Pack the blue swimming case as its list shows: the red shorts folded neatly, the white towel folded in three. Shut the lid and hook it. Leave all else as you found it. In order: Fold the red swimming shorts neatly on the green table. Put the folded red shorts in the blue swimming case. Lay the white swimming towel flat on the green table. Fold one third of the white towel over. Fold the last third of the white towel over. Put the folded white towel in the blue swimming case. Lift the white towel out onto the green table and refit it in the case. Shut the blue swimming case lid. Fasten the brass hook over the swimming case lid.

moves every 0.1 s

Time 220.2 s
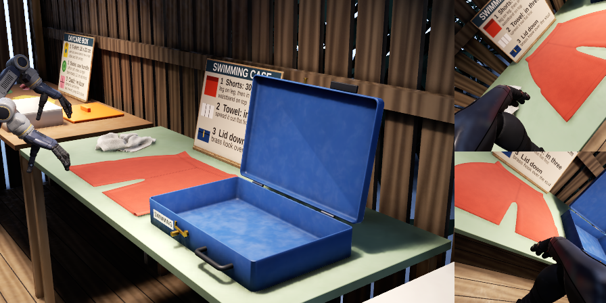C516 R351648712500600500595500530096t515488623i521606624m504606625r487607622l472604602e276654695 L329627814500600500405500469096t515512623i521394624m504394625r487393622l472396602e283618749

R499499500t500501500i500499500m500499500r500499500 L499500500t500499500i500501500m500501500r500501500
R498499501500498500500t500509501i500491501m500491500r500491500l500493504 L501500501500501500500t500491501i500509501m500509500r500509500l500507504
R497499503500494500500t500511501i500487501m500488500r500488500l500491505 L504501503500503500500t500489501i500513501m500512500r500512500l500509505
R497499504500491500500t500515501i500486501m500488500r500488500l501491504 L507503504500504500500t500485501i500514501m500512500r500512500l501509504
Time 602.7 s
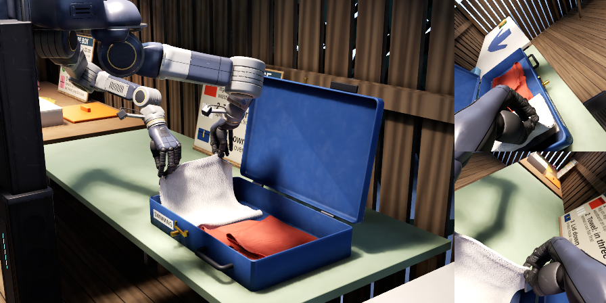C516 R494634697500600501454500589000t516547621i522559626m504551622r487551622l472552609e509558602 L450639667496600497441500580000t515453621i523449625m504448624r488452622l472450609e380577740

R498500500
hold
R499499499
hold
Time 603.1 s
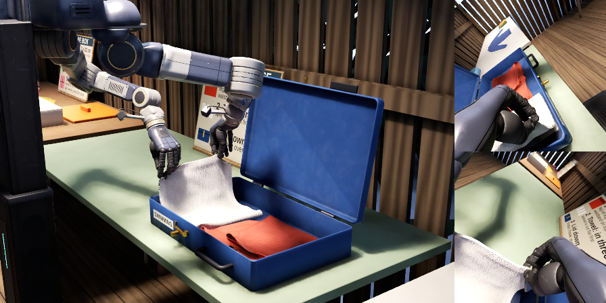C516 R493634698500600501454499589000t516547621i522559626m504551622r487551622l472552609e509558602 L449639667496600497441500581000t515453621i523449625m504448624r488452622l472450609e379577740

hold
R500500499 L500500499
R500500498499500500500
hold
R499499499500500500500
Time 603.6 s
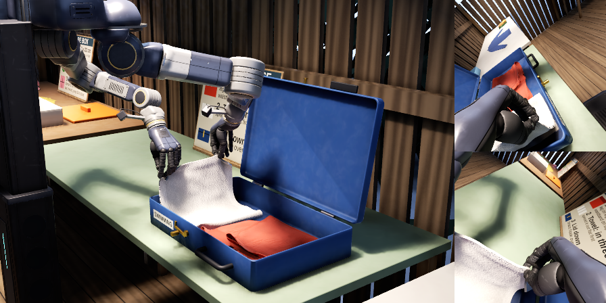C516 R494634697500600500454500589000t516547621i522559626m504551622r487551622l472552609e509558603 L450639667496600497441500581000t515453621i523449625m504448624r488452622l472450609e380577740

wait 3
R501503497 L500504497
R502508495 L502508495
R503510493 L503510493
R504510492501500500500 L505511492501500500500
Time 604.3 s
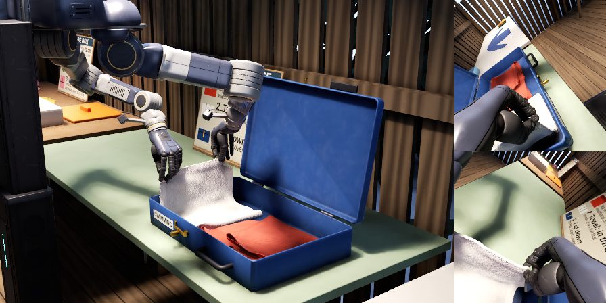C516 R495637696500600500454500589000t516547621i522559626m504551622r487551622l472552609e509560601 L450642666496600497441500581000t515453621i523449625m504448624r488452622l472450609e381579739

R506511490502500501500 L506511489502500501500
R507511488502500501500 L507511488502500501500
R508511487502500501500 L507512487502500501500
R508512487503500501500 L508513487502500501500
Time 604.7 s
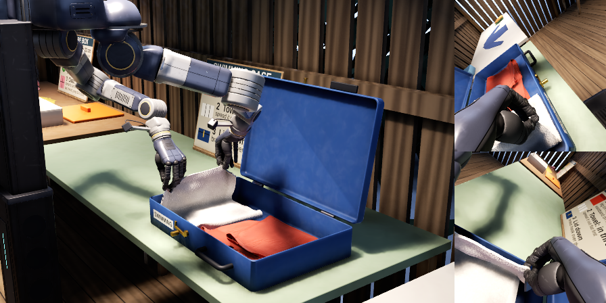C516 R498642691498600503454497589000t516547621i522559626m504551622r487551622l472552609e508565596 L454648661494600500441497581000t515453621i523449625m504448624r488452622l472450609e388583736

R507513487503500501500 L508513487502500501500
R508513486502500501500 L508514487502500501500
R508514486502500501500 L507515486502500501500
R508515486502500501500 L508514487502500501500
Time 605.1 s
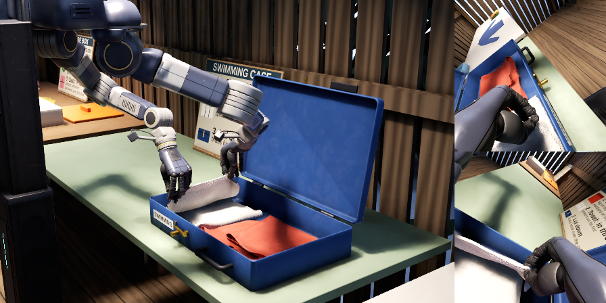C516 R502648686497600506454493589000t516547621i522559626m504551622r487551622l472552609e506571590 L457653656492600502441493581000t515453621i523449625m504448624r488452622l472450609e395587731

R508514486502500501500 L507513487502500501500
R509514486502500501500 L507513488503500501500
R508514486503500501500 L507513488503500502500
R508514486503500501500 L507511489502500502500
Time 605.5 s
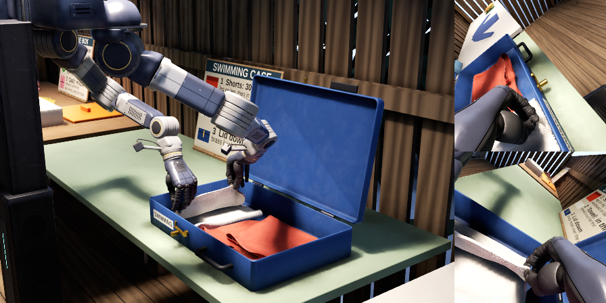C516 R506655680495599511455488588000t516547621i522559626m504551622r487551622l472552609e502577585 L461660650489599507442488580000t515453621i523449625m504448624r488452622l472450609e402590725

R507514487503500502500 L506510490502501502500
R507513488504500502500 L505510490502501502500t504484492e517500489
R506512488504500501500 L504509491502500502500
R506511489503500501500 L505508492503500502500
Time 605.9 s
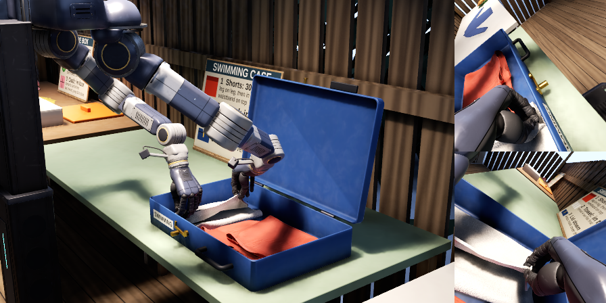C516 R510662675492598516455482587000t516547621i522559626m504551622r487551622l472552609e498583582 L464665646485598510443483580000t514452620i523449625m504449624r488452622l472450609e409591720

R506511490503500502500 L504507493m500505498
R505510491503500502500 L503506494502500501500
R504509492502500501500 L502505495502500502500i497513494
R503507494502500501500 L501504496502500502500t504484492r500501500
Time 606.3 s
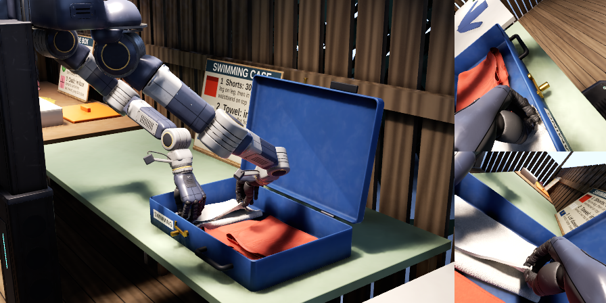C516 R513666671489597520456477587000t516547621i522559626m504551622r487551622l472552609e496587582 L466668643482597513444478580000t514452620i523449625m504450624r488452622l472450609e414591715

R501503496
L500500499
Lt504483492
hold
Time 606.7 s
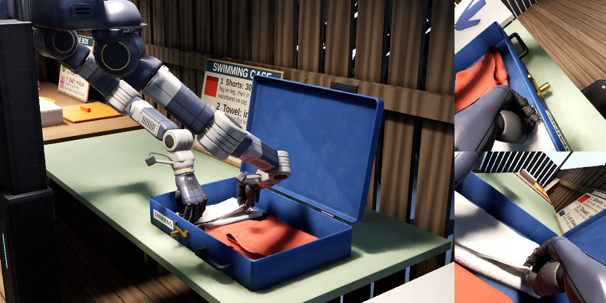C516 R513667670489597521456476586000t516547621i522559626m504551622r487551622l472552609e495588582 L467668643481597514444477579000t514451621i522448625m504450624r488453622l472450609e415591714

Lm501505498
Li497514494l500501500
R498499501 L498499501m501506497
hold
L498500501i500516493
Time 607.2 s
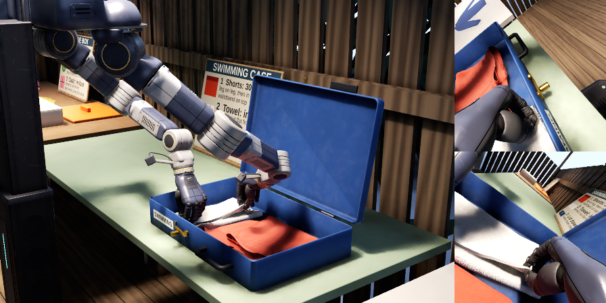C516 R513667670489597521456476586000t516547621i522559626m504551622r487551622l472552609e495588583 L466668643481597514444477579000t513451621i519446626m504449625r488453622l472451609e415591715

Li501517493
hold
Lt504483491
R499500500t502515493i498484494m500501500r500502500l500502500 L499499500499500499500t503487494i496511495m500504498r499498500l500498500
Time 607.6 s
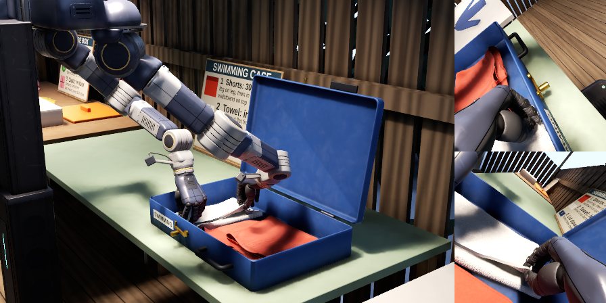C516 R513667670489597521456476586000t516547621i522559626m504551622r487551622l472552609e495588583 L466669643481597514444478579000t515450621i525451624m504449624r488453622l472451609e415591715

R499500500499500499500t501500499i499495497m500509502r500509501l499509501 L499500500498500498500t502503500i496498499m500494500r499489501l499490501
R499500499498500498500t500482503i499507499m500517503r500516500l499518500 L499500500497500498500t501521503i498485501m500484501r499479500l499477501
R500500499497500498500t500475503i500511499m500514502r500519500l500517500 L499500499497500498500t501527504i500483501m499479502r499479500l501478500
R500500499497500499500t500474503i499512500m500516502r500513499 L499500499497499498500i500486501m500486501r501486499
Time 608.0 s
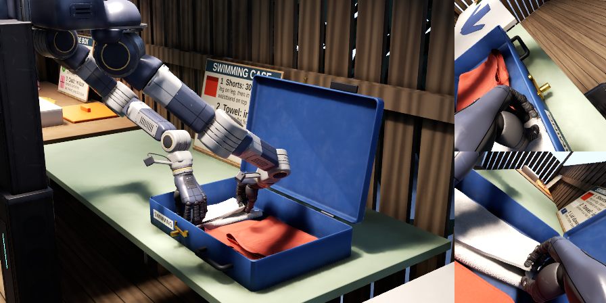C516 R514668670491598518455480587022t515529624i521568625m504566625r487568622l472570610e496587583 L467669643484598510443483580021t515470624i522436626m503432626r486432622l472430610e413592715

R499500499497500499500t500487501i500509499m500512501l501506500 L499500500497499498500i499490500m500493500r501493500
R499500499497500498500t500497500i499506499m500510500 L499500499497500497500l500498499
R500499499497500498500t500501500m500506500 L499500499497500497500r500499500
R500499499497500498500m500503500 L499499499497500498500
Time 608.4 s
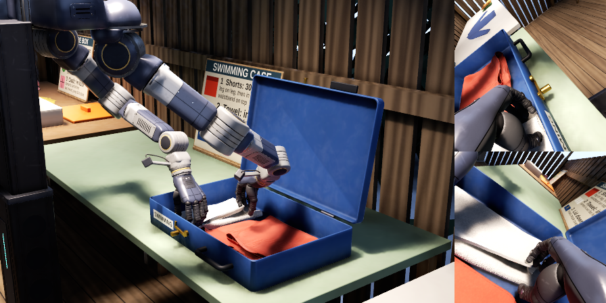C516 R514668669493599513455485588039t515522624i521576625m504576625r487572621l472574610e497586583 L467669642488599505442489581034t515478625i521429625m504429626r487428622l472426609e409593716

R499499499497500499500i500499500m500500501 L499499499497500498500
R499499499498500499500i500497501 L500500499497500498500
R500499499498500498500i500496501m500498501 L500500499497500498500
R500497499497500498500i500496500m500498500 L500498499497499498500
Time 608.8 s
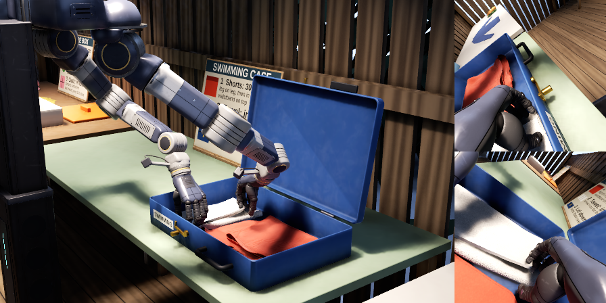C516 R515668668495599510455489588037t515522624i521574626m504575626r487572621l472574610e498584583 L467669642491600501441494581034t515478625i521429625m504429626r487428622l472426609e407594717

R499494499i500496500m500498500 L499494500497499497500
R498491500498500499500m500498500 L500490501498499497500
R500487499498500499500m500498500 L501487501498499498500
R500484499i500498500 L501484501499499498500e500495507
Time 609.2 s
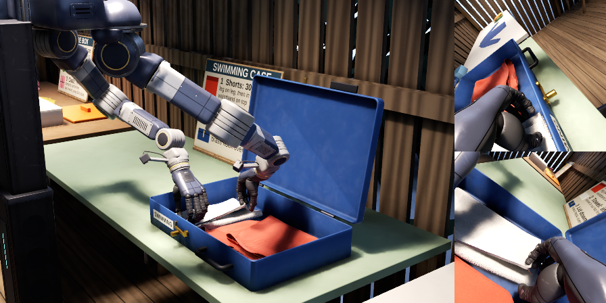C516 R515664668497600507454492589034t515522624i521571626m504572626r487572621l472574610e500581582 L468664642494600497440499580034t515478625i521429625m504429626r487428622l472426609e404595718

R500483498499500500500 L502483502500499498500e500494507
R502482497499501500500 L501483503500498498500e499495506
R504481497500503500500 L501481506500498498500e497495507
R504480496500504500500m500500499 L502479510501498498500e497494509
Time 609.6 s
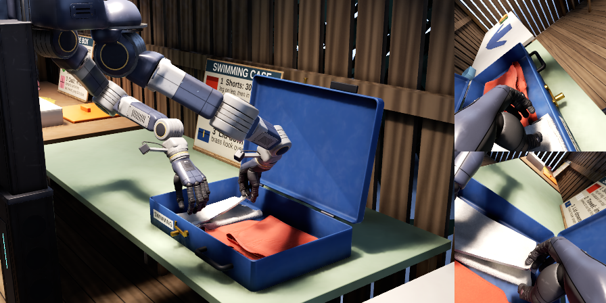C516 R516656667497600506457493590034t515522624i521570626m504571626r487572621l472574610e502576578 L470656644498600497438501578034t515478625i521429625m504429626r487428622l472426609e403592722

R506478494500505500500i500500499 L502477512501497499500e497492510
R508476493500506500500 L502475515501497499500
R510474493500508500500i500501500 L502474517502497498500
R507480494500506500500 L501480513
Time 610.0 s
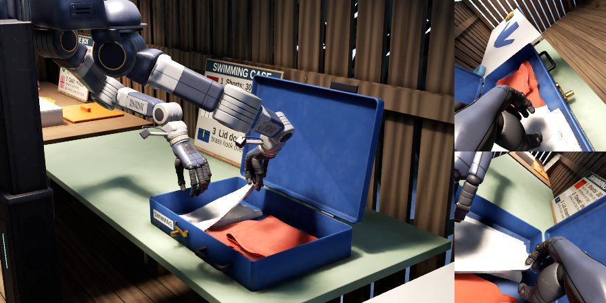C516 R520645664497600507466493594034t515522624i521571625m504571625r487572621l472574610e504570572 L471646651500600500434500575034t515478625i521429625m504429626r487428622l472426609e401589726

R502490497i500501500 L499490506501499500500
Ri500501500
Rm500500501
hold
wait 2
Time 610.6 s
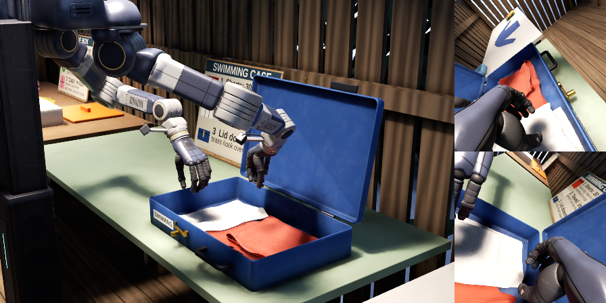C516 R521644664497600507467493594035t515522624i521572625m504571626r487572621l472574610e504568571 L471644652500600500434500575034t515478625i521429625m504429626r487428622l472426609e401588727

L499504505502501501500
L500508510503501503500
L500511513504501504500
L500513515505501504500
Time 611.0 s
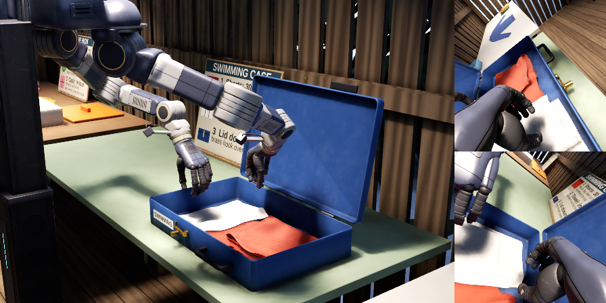C516 R521644664497600507467493594035t515522624i521572625m504571626r487572621l472574610e504568571 L471648656495600505435493576034t515478625i521429625m504429626r487428622l472426609e402586728

L500516515506502504500
L500518515506502505500
L500519514506502505500
L500520511506502504500
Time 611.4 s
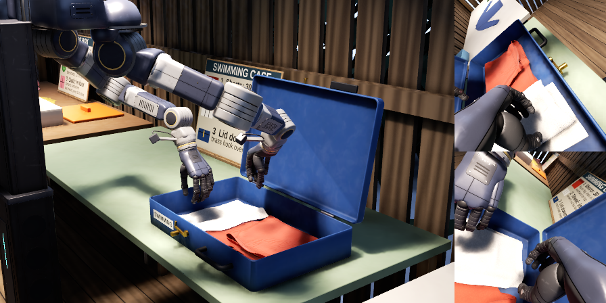C516 R521644664497600507467493594035t515522624i521572625m504571626r487572621l472574610e504568571 L471657663488598514438481577034t515478625i521429625m504429626r487428622l472426609e406585727

L500521509506501504500e513498494
L500521507506501504500
L500520505505501503500
L500520504504501503500
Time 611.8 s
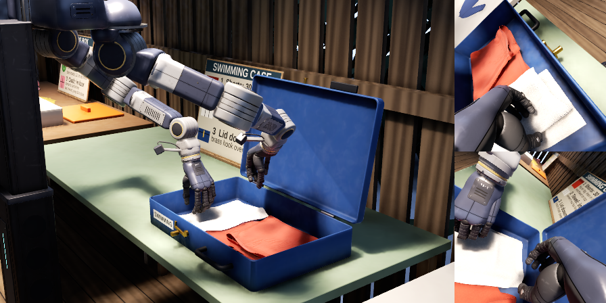C516 R521644664497600507467493594035t515522624i521572625m504571626r487572621l472574610e504568571 L472666667482596523441471576034t515478625i521429625m504429626r487428622l472426609e410585724

L500518503503501502500
L500514501503501501500
L499507500
L499501500500500500500
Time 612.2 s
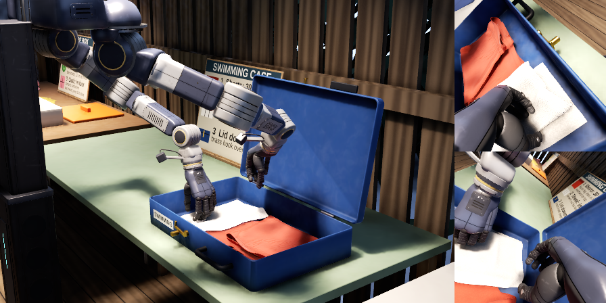C516 R521644664497600507467493594035t515522624i521572625m504571626r487572621l472574610e504568571 L472671667481595526443468575033t515478625i521429625m504429625r487428622l472426609e413587721

L499500501
hold
L498500501i500499500
L497500501
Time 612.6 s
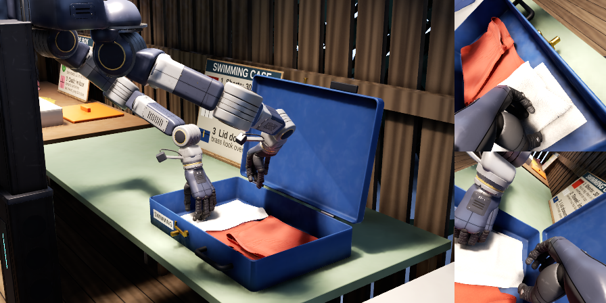C516 R521644664497600507467493594035t515522624i521572625m504571626r487572621l472574610e504568571 L472671667481595526443468575034t515478625i521429625m504429625r487428622l472426609e413587721

R499499500 L495500502m501499500
L493500503i500499501
L492500503
L491501503
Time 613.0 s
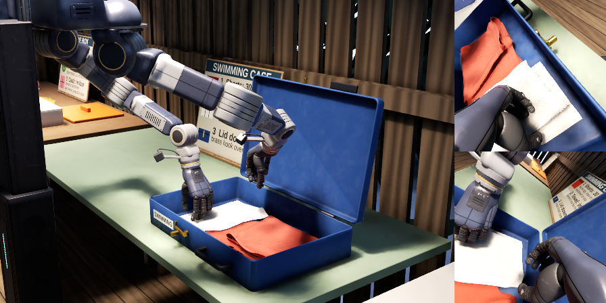C516 R521644664497600507467493594035t515522624i521572625m504571626r487572621l472574610e504568571 L470671668481595525442468575035t515478625i521427626m505428625r487428622l472426609e411587722

L490501503i500501500
L490500503
L490501504i500502499m499500500
L491501504e498497504
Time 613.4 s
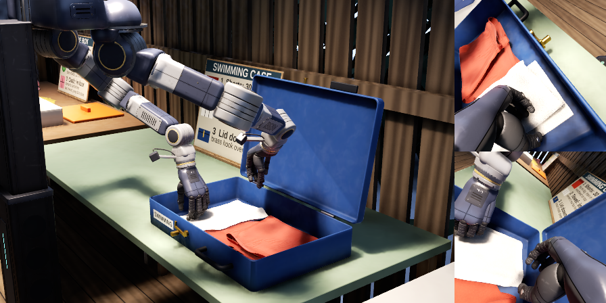C516 R521644664497600507467493594035t515522624i521572625m504571626r487572621l472574610e504568571 L466671669481595525442468575035t515478625i521428626m504428625r487428622l472426609e407587724

L492500503i500502499m499501500e499497504
L493500503i501502500
L494500503
L496500502
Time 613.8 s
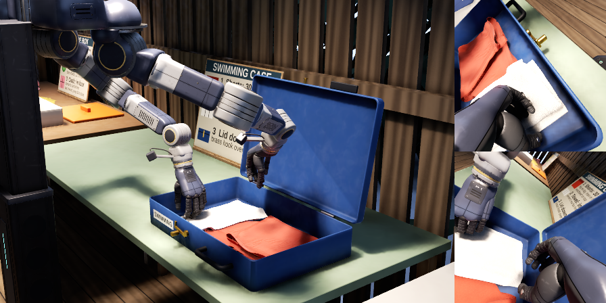C516 R521644664497600507467493594035t515522624i521572625m504571626r487572621l472574610e504568571 L464671670481595525443468575034t515478625i521429625m504428625r487428622l472426609e406587726

hold
Lm501501500
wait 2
L497501501501500501500t500497500i500503500m500503500r500503500l500503500
L495501501502500501500t501493499m500501500r500506500l500506500
L494501502502500501500t500497500m500503500r500503500l500504500
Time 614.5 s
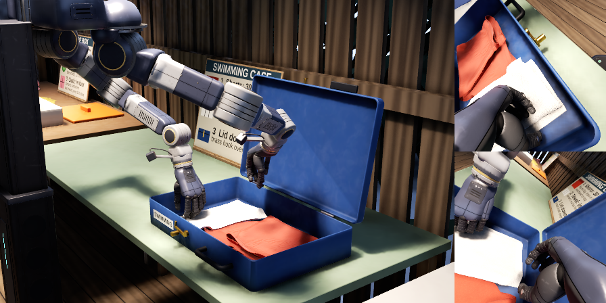C516 R521644664497600507467493594035t515522624i521572625m504571626r487572621l472574610e504568571 L464671671480594527443467575030t515475624i521431625m504430625r487431622l472429609e406587726

L495501502502500502500t500493498i499504499r500505500l500505500
L495501502t501486496i499508498m500505499r500504500
L495501502501500501500t500501500i500501500m499500500
L496501502501500501500t500496500i500503500m500501500l501502500
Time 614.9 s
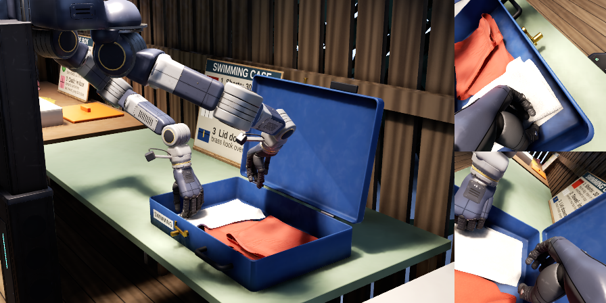C516 R521644663497600507467493594035t515522624i521572625m504571626r487572621l472574610e504568571 L462671671478593529443464574015t516465622i521436624m504434624r487436622l472434609e406586726

L497501501501500501500t499506502i500499501m500501501r500498500l500499500
L497501501t500496499i500502499m500501500r500501500l500502500
L497500501501500500500t500504501i501500500m500501501r500498500l500498500
L498498501r500499500
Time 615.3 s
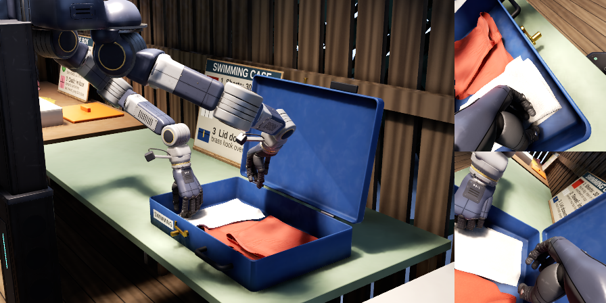C516 R521644663497600507467493594035t515522624i521572625m504571626r487572621l472574610e504568571 L462671671478593530444463574017t515467623i521436624m504435624r487436622l472434609e407586726

L499495501
L499491500i500500501
L499488500
L499486499
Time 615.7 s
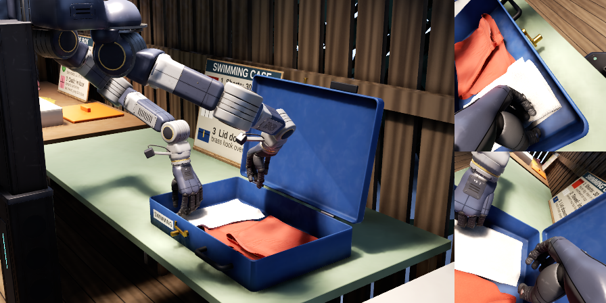C516 R521644664497600507467493594035t515522624i521572625m504571626r487572621l472574610e504568571 L461668672477593530444463574021t515471624i521435626m504435625r487435622l472432609e407585727

L500484498
L500483498499499500500
L499483497498499499500
L498481496497498497500
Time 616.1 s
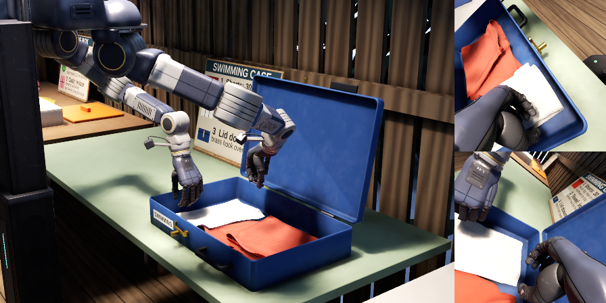C516 R521644664497600507467493594035t515522624i521572625m504571626r487572621l472574610e504568571 L462661671478593528443464574021t515471624i521435626m504435625r487435622l472432609e406583729

L498479495495496495500e491496508
L498477493493495494500
L498476492493495494500
L498474491492494493500
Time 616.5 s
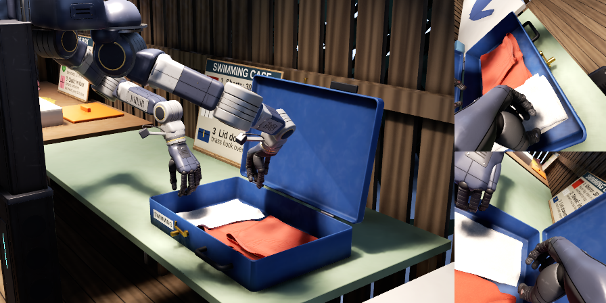C516 R521644664497600507467493594035t515522624i521572625m504571626r487572621l472574610e504569571 L462651667484597518435476572021t515471624i521435626m504435625r487435622l472432609e400582732

L497475491492494493500
L498485495495496496500
L499495498
hold
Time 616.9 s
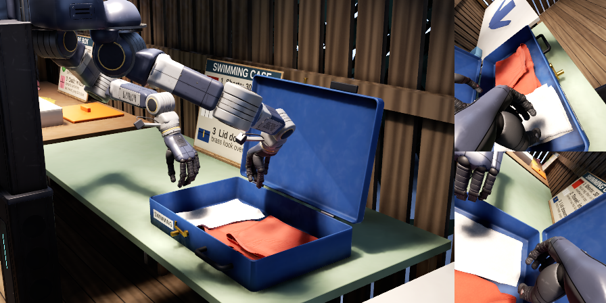C516 R521644664497600507467493594035t515522624i521572625m504571626r487572621l472574610e504569571 L462644665490599510430486570021t515471624i521435626m504435625r487435622l472432609e395584733

L499500500500500500500
hold
B499500500
B490500500
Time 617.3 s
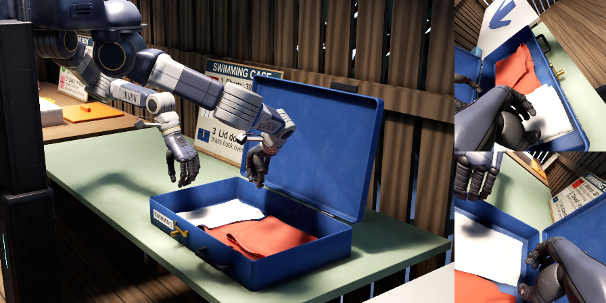C516 R521644664497600507467493594035t515522624i521572625m504571626r487572621l472574610e504569571 L462644665490599510430486570021t515471624i521435626m504435625r487435622l472432609e394584733

B475500500
B462500501
B457500501
B462500500
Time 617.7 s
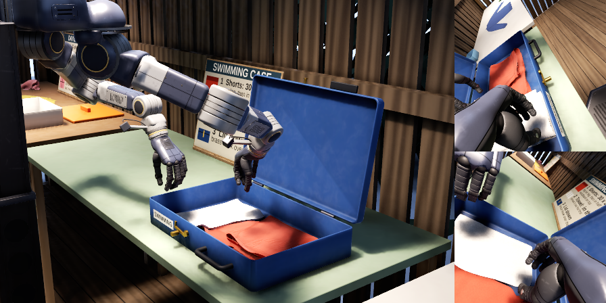C516 R509644655497600507467493594035t515522624i521572625m504571626r487572621l472574610e493568562 L450644656490599510430486570021t515471624i521435626m504435625r487435622l472432609e382584725

B475500500
hold
hold
hold
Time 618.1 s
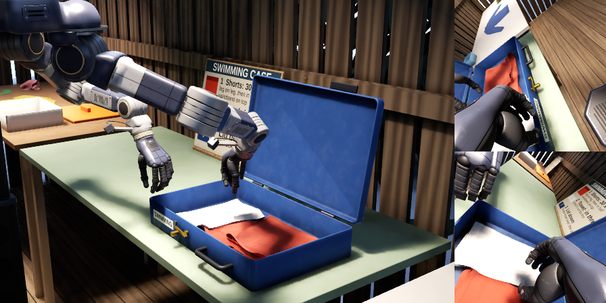C516 R503644651498600507467493594035t515522624i521572625m504571626r487572621l472574610e488569559 L444644652490599510429486569021t515471624i521435626m504435625r487435622l472432609e377584721

hold
hold
L492497495
hold
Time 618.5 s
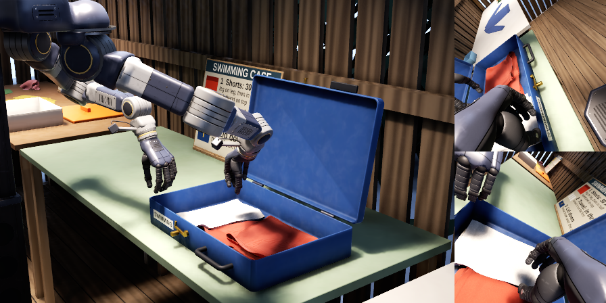C516 R504644652497600507467493594035t515522624i521572625m504571626r487572621l472574610e488568559 L445644653490599510429486569021t515471624i521435626m504435625r487435622l472432609e378584722

hold
hold
hold
Re498504500
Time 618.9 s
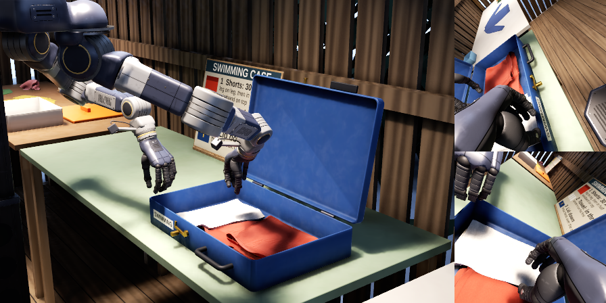C516 R504645652497600507467493594035t515522624i521572625m504571626r487572621l472574610e488569559 L445645653490599510429486569021t515471624i521435626m504435625r487435622l472432609e377584721

Re493514499
Re489522499
Re487525501
Re486526503
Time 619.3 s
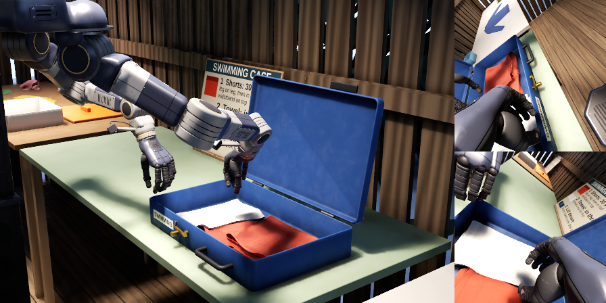C516 R504644652497600507467493594035t515522624i521572625m504571626r487572621l472574610e483577558 L445644653490599510429486569021t515471624i521435626m504435625r487435622l472432609e377584721

Re485525505
Re485524506
Re485523508
Re485522510
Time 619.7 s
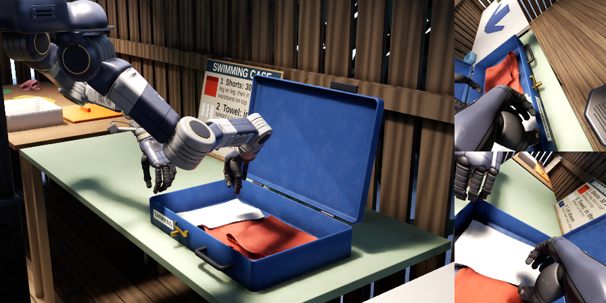C516 R504644652497600507467493594035t515522624i521572625m504571626r487572621l472574610e476588560 L445644653490599510429486569021t515471624i521435626m504435625r487435622l472432609e377584722

Re485520512
Re485519513
R499499500e485517515
Re485516516
